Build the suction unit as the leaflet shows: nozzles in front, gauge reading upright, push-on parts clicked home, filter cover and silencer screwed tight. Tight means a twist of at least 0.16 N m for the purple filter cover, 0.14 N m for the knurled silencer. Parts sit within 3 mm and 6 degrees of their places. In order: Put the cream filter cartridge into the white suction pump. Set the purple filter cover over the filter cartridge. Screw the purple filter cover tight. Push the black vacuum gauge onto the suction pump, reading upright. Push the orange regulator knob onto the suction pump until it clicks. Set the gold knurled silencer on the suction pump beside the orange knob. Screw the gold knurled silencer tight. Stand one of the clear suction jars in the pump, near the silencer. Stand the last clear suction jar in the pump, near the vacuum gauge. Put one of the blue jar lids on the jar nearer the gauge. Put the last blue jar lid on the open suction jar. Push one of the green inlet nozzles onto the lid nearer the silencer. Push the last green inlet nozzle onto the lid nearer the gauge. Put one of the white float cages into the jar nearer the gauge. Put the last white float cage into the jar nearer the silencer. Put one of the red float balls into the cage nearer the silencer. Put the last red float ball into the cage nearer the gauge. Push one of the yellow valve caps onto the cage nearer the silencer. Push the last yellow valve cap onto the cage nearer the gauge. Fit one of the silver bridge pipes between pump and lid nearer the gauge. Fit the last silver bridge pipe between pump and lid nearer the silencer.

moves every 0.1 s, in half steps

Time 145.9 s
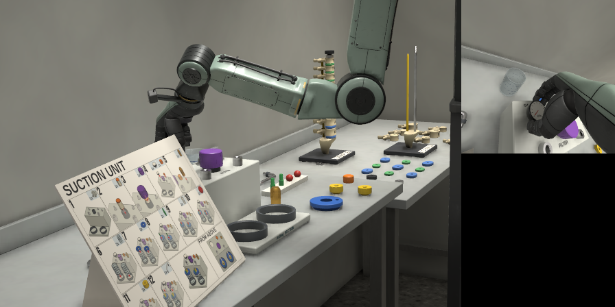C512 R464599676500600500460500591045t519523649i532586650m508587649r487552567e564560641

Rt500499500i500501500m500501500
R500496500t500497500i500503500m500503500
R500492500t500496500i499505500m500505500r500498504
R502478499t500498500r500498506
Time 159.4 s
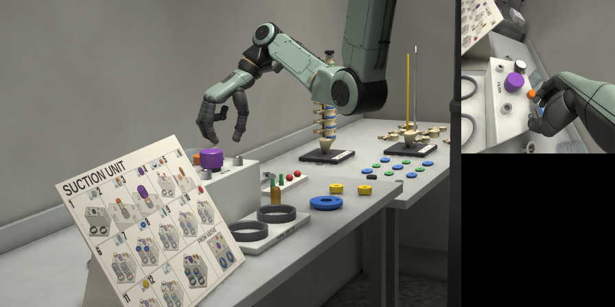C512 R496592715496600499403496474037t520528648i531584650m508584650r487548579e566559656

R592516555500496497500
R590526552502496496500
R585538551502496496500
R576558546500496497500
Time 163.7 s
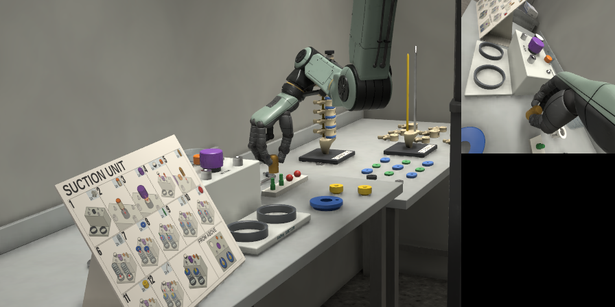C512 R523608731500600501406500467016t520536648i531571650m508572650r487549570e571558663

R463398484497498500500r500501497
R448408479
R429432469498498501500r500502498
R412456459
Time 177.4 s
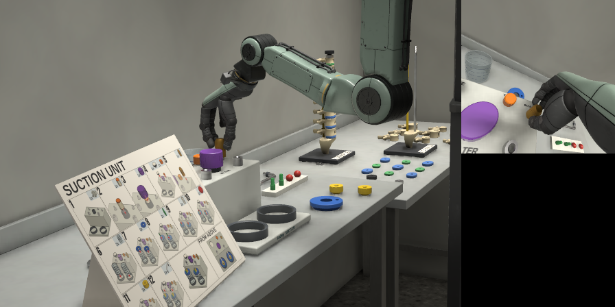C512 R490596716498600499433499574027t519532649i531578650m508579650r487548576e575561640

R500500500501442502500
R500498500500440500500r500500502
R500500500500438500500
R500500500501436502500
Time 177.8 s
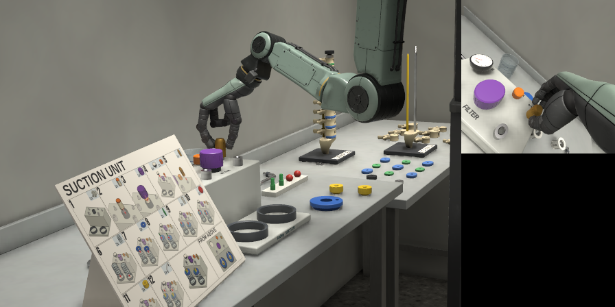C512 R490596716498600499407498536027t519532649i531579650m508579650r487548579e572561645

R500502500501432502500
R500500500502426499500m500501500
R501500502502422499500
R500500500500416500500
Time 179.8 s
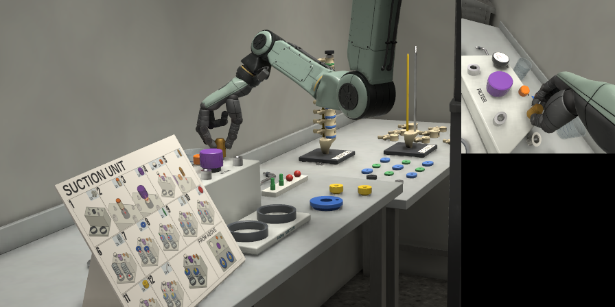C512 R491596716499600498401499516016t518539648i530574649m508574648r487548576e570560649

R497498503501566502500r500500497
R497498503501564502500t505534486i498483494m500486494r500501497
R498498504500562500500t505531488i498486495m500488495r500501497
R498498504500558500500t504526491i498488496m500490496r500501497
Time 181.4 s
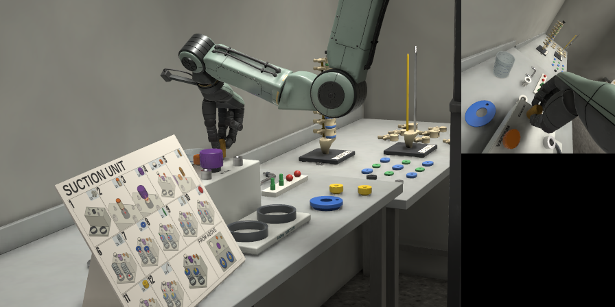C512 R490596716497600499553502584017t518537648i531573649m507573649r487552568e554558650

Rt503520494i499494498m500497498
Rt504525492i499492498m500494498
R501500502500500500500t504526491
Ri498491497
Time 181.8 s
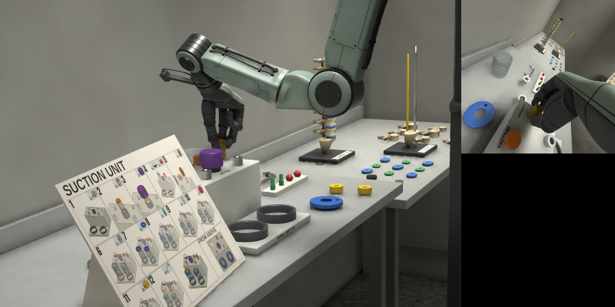C512 R490596716497600499555502584016t518538648i531573649m508573649r487552568e554558651

Ri498490497m500493497
hold
Rt503523493i498491497m500494497
R503500503499498498500t501510498i499496499m500497499
R504500505499494498500t500500499i500501500m500500501
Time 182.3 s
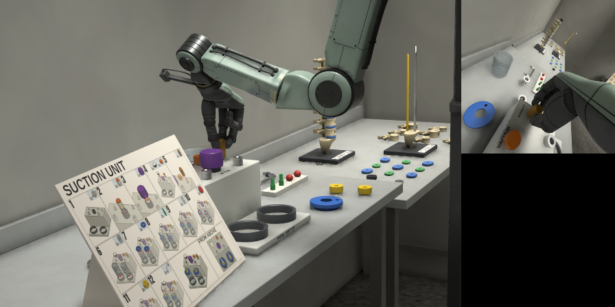C512 R490596716497600499554502584017t518536649i531573649m508573649r487552568e554558651

R504500505500486500500t500500499m500501500
R503500503500474500500t500500499i500501500m500502500
R503500500500452500500i500502500
R503500500502430499500t500501500i500503500m500503500
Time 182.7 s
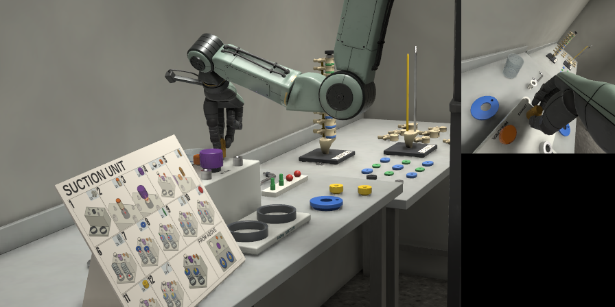C512 R490596717498600499528502596022t519533648i531575649m508574649r487552568e559559648

R503500500503422500500t499500500
R503500500501424502500m500502500
R502500499501430502500
R500500500501434502500
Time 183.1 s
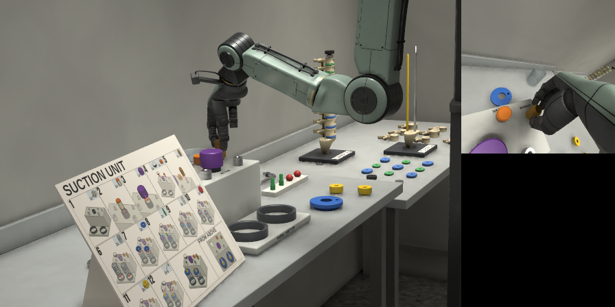C512 R491596716498600499474501596025t518533648i531577649m508577649r487552568e571561643

R500502500501436502500
R500500500503438503500t501500500i500501500r500499502
R500500500503440503500
R500500500501442502500m500501500r500498505
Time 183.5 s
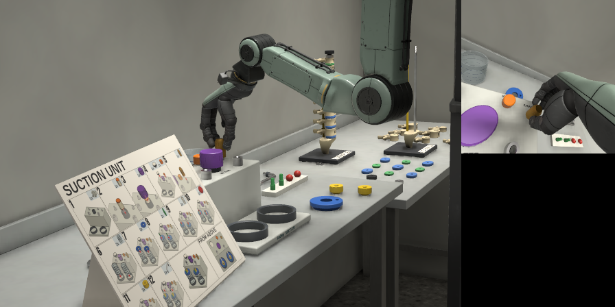C512 R490596716498600499433499574025t518533648i531578649m508577649r487551570e575561640

R500502500501442502500i500501500m500502501r500499506
R500500500501442502500r500499506
R500500500501440502500i500501501r500499506
R500500500500438500500t501499500
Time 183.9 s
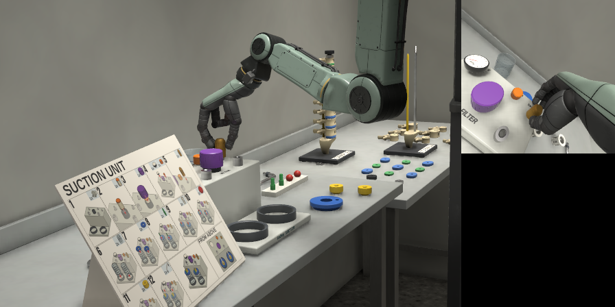C512 R490596716497600499409498542026t519533648i531579650m508579650r487549577e573561643

R500500500500436500500m500501500r500499503
R502500499500432500500
R502500499503426500500
R500500500503422500500
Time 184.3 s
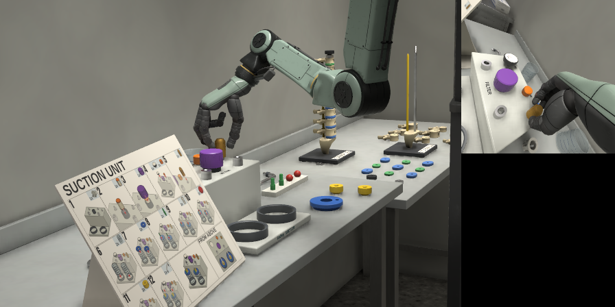C512 R490596716497600500402497483028t519532648i531579650m508579650r487548579e567559654

R500500500500416500500
R500500500500410500500
R500500500502422499500
R500500500500458497500
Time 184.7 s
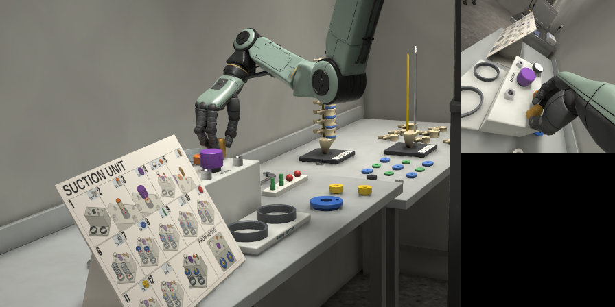C512 R490596716497600500428497431028t519532648i531579650m508579650r487548580e557555669

R502500499
hold
hold
hold
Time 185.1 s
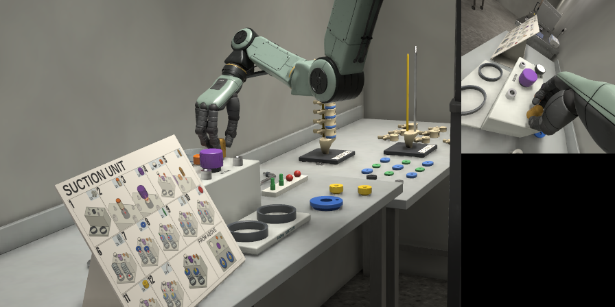C512 R491596716498600499429498430028t519532648i531579650m508579650r487548580e556554671

R500500500500502500500t500501500i500497499m500499500
R500500500500512500500t500504500i500495499m500496500
R500500500499544498500i500495500m500495500
R500500500499576498500t500504500
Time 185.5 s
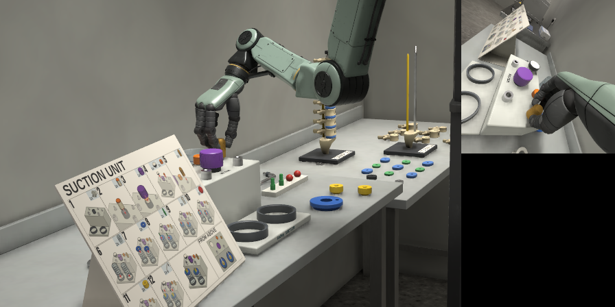C512 R490596716498600499414498448021t519535649i531575650m508575650r487548580e559555667

R502500499497588500500t500502500i499500500m500499500
R500500500498586501500t502521493i498491496m500491496r500500498
R498500501500580500500t505536485i497483493m499483492r500500496
R498500501500574500500
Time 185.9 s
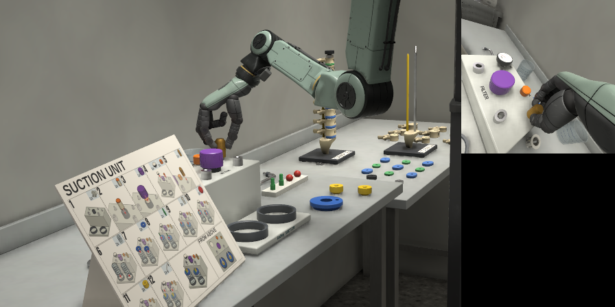C512 R491596716498600498400499509016t519539648i530573649m507574649r487548577e568560652

R498498501500568500500t505533487i498483494m499484493r500500496
R498498501500566500500t504531488i498484495m500486494r500500497
R498498504500564500500t503528489i498485495m500487494r500500497
R500500503500560500500t503525491i498488496m500490496r500501497
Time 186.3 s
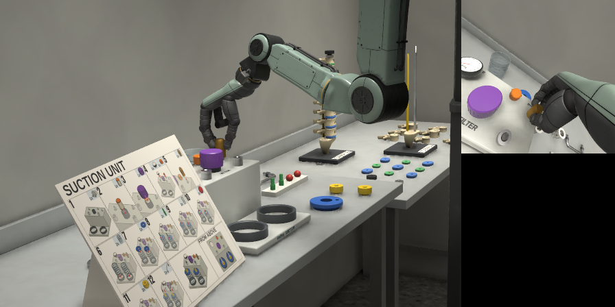C512 R491596716498600498414499551016t520538648i531573650m507573649r487548573e574561642

R500500503500558500500t502520494i498490497m500492497r500501497
R500498503500558500500t501515496i498493498m500495498r500501497
R500500503500558500500t501513496i499494498m501496498r500501497
R501500504499560498500t501511497i499495499m501497499
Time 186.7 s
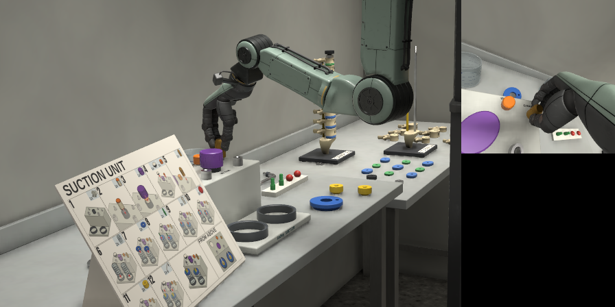C512 R490596716497600499449499586017t520537648i531573650m508573649r487550569e576561640

R501500504499560498500t501510497r500501498
R500500503499562498500t501513496i499494498m500496498r500502499
R501500504497568497500
R501500504497572497500i499495498
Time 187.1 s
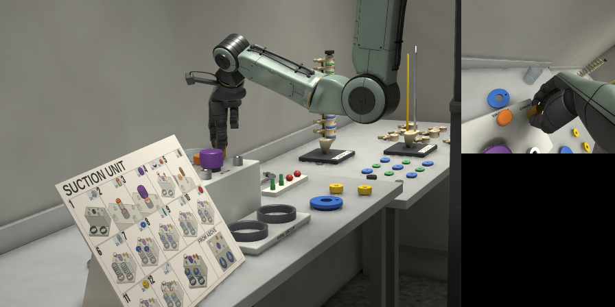C512 R490596716497600499490501600018t520536648i531572649m508573649r487552567e570561643

R503500503497574497500t501517495i498494498m499496498
R503500503496580498500t502521494i498493498m499494498
R503500503496582498500t502523493i498492497
R504500502497554497500i499491497m500494498
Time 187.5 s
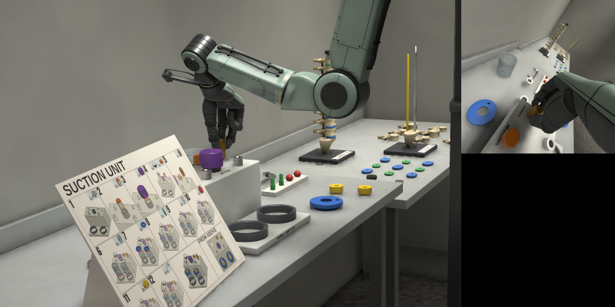C512 R490596716496600500548502588017t519536648i530572649m507572649r487552567e556558650

Rt503522493i499492497
Rt503521494i499493498
Rt503520494m500495498
R501500502500500500500t503519494i499494498
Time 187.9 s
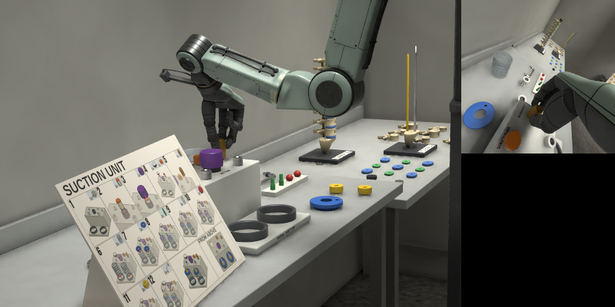C512 R490596716497600500555502584017t519536648i531572649m508572649r487552567e554558651

hold
hold
hold
R503500503497498500500t503517495m500496498
R504500505496492498500t501508498i499497499m500498499
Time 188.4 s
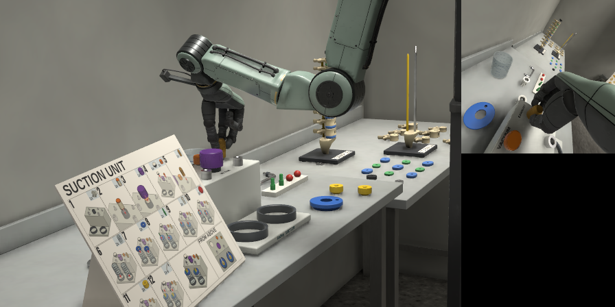C512 R490596716497600500555502584017t519536648i531572649m508572649r487552567e554558650

R505500503499482498500t499500500i500501500m500501500
R504500502499468498500t499500500
R501500502500444500500t499500500i500501500
R503502500500426500500i500501500m500501500
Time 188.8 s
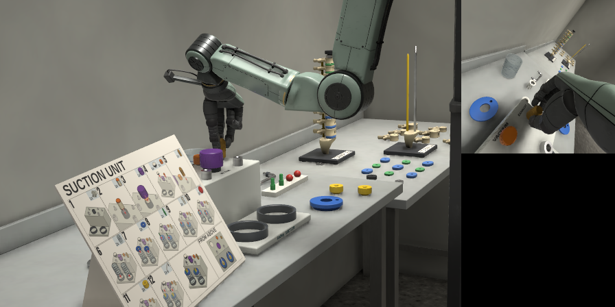C512 R490596717497600499538502593021t519533649i531573649m508573649r487552567e560559648

R504502499500422500500t500500499i500503500m500502500
R502502499501426502500t500499499i500503500m500503500
R502502499501430502500
R502502499501434502500
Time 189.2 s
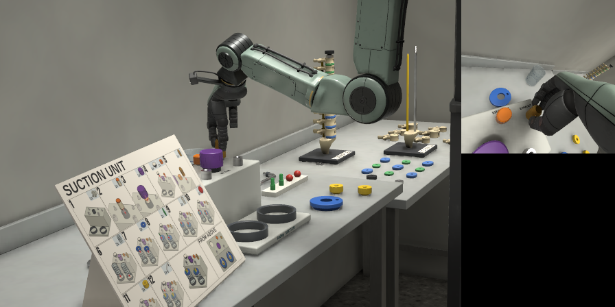C512 R491596717498600499476501597025t519532648i531576649m508576649r487552567e572561642

R499502498501436502500i500502500m500502500r500498503
R500502497501438502500t500501500i500503500r500497507
R502500499501440502500m500502501r500497508
R500500500501442502500t501501501r500499507
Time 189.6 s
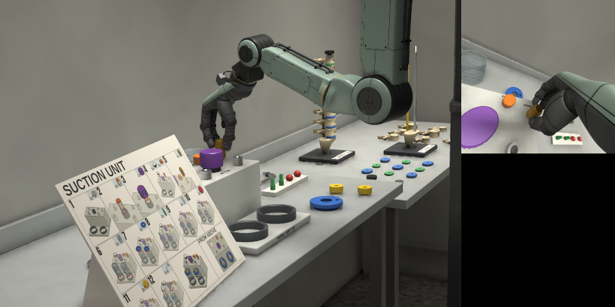C512 R490596716498600499434500575027t519532648i531579649m508578649r487549574e575561640

R500500500501442502500i500501501m500501501r500500505
R500500500501442502500
R500500500501440502500r500500502
R502502499500436500500
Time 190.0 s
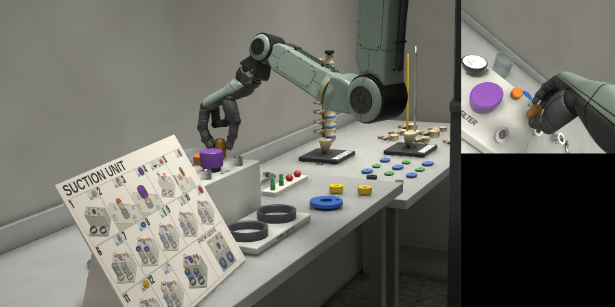C512 R490596716498600500410498544028t519533649i531580650m508579650r487549579e573561644

R500500500500434500500
R500500500500432500500
R500500500500426500500
R500500500500420500500
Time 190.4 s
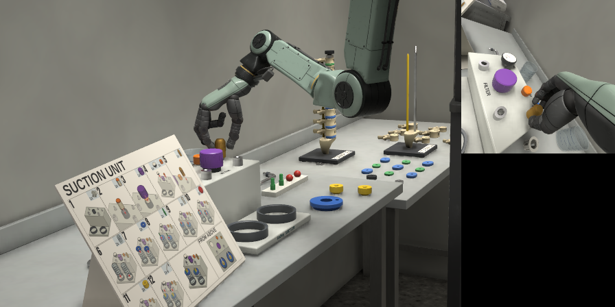C512 R490596716497600500401497486028t520533649i531580650m508579650r487549579e566559655

R502500499500414500500
R502500499502408499500
R500500500502432499500
R500500500499470498500
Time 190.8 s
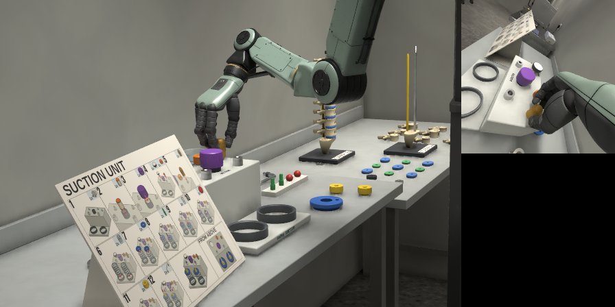C512 R490596716497600500427498432028t520533649i531580650m508579650r487549579e557554670

hold
hold
hold
R500500500
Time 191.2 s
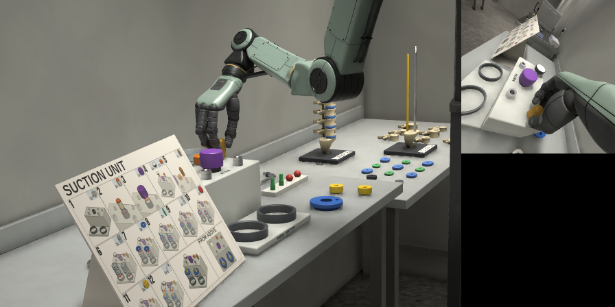C512 R491596716498600499429497430028t520533649i531580650m508579650r487549579e556554671

Rt500504500i500497500m500498500
R500500500500502500500t500503500
R500500500500514500500t501515496i499492498m500493498r500500499
R500500500499548498500t503532488i498484495m499485494r500500496
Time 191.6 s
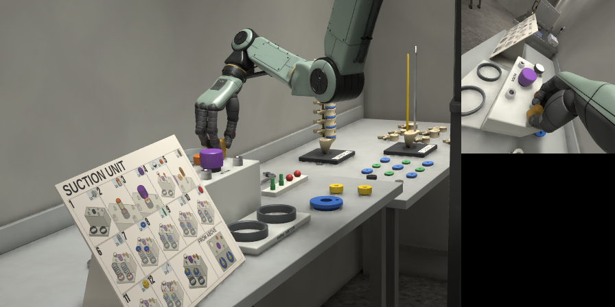C512 R490596716498600499427498431023t520535649i531577650m508577650r487549579e557554670

R499500498499580498500t505540482i497481493m499482491
R499498498498588501500t504531488i498486495m500487494r500500496
R499498498498584501500m500488495r500500497
R497498500500580500500t504528489m500489495r500500497
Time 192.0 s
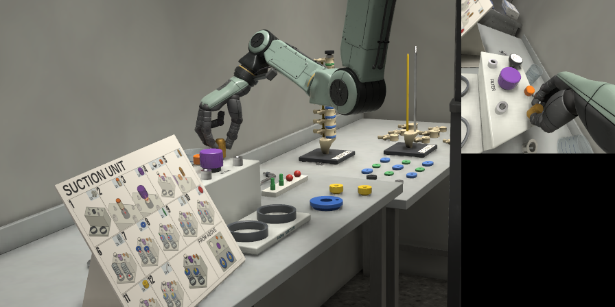C512 R491596716498600498402498481016t519539648i531574649m508574649r487549575e566559655

R497498500500574500500t503525491i498488496m500490496r500501497
R498498501500568500500t503522493i498490497m500492497r500501497
R498498501500566500500t502518494i498492497m500493497r500501497
R498498501500564500500t502517495i498493498m500494498r500501497
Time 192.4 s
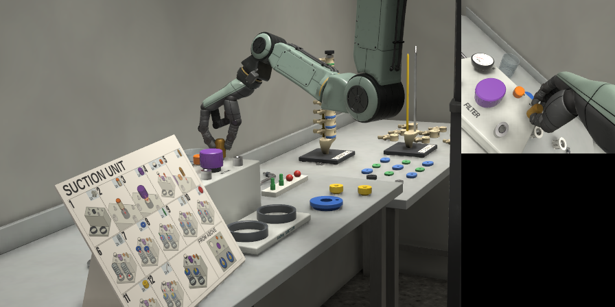C512 R491596716498600498406499535016t520539648i531574649m508574649r487550571e573561644

R497498503500560500500t502515495m500495498
R497498503500558500500t502516495r500501498
R500498503500558500500
R500498503500558500500t502518495m499494498
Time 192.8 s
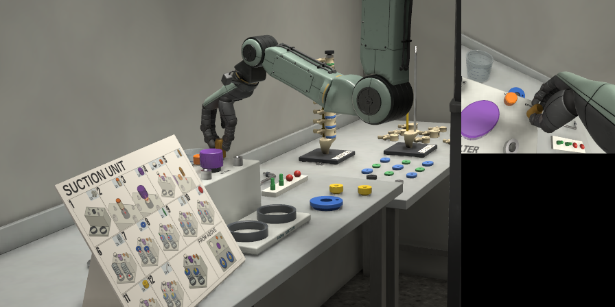C512 R491596716498600499436500577017t520538648i531574650m508574649r487551568e576561640

R498498504499558498500t502519494i498492497
R500498506499558498500
R501498504499562498500m500495498
R501498504499568498500
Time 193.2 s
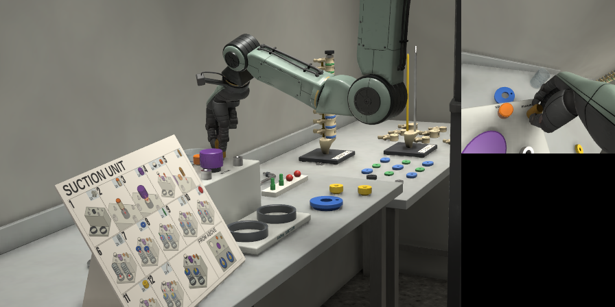C512 R490596716497600499477501597017t520538648i530574649m507573649r487551567e573561642

R501498504499570498500
R502500506497574497500t502521494i499492498m500495498
R502500506497582497500t502521493m500494498
R504498505497582497500m500495498
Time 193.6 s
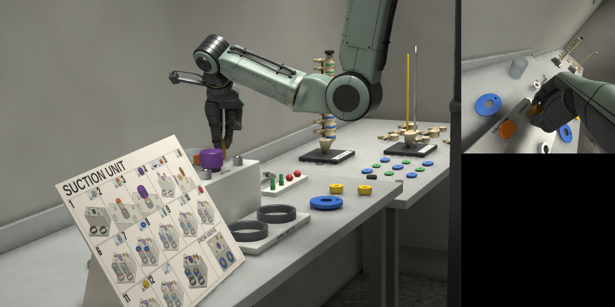C512 R490596716497600500534502594017t520537649i531573649m507573649r487551567e560559648

R504498505497554497500t501520494
Rt501518494i499494498m500497499
Rt502517495i499495498
Rt502516495m500498499
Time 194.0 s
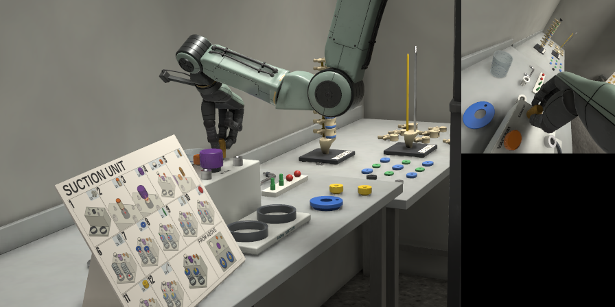C512 R490596716497600500555502584017t519537649i531573649m507573649r487551567e554558651

R501500502500500500500i499496498
Ri499496499
hold
hold
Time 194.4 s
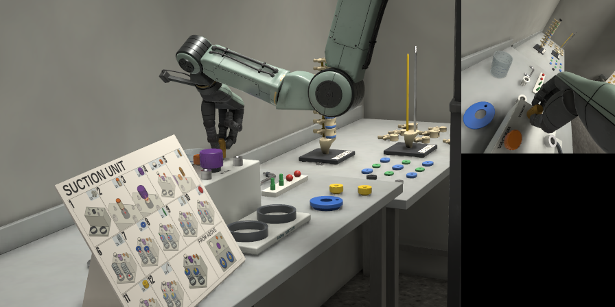C512 R490596716497600500555501583017t519537648i531574649m507573649r487551567e554558651

R504498505499496498500t502514496
R507498505497492500500t501506499i500498500m500499500
R505498503497482500500t499500500i500501500m500501500
R504500505499468498500t499500500
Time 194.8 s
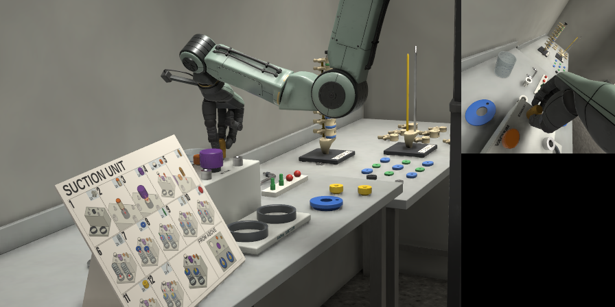C512 R490596716497600499546502589020t519535649i531574650m507574649r487551567e556558650

R503500503500446500500i500501500m500502500
R503500500501426502500t500501499i500502500
R504502499503422500500t499500499i500503500m500502500
R504502499503426500500m500502500
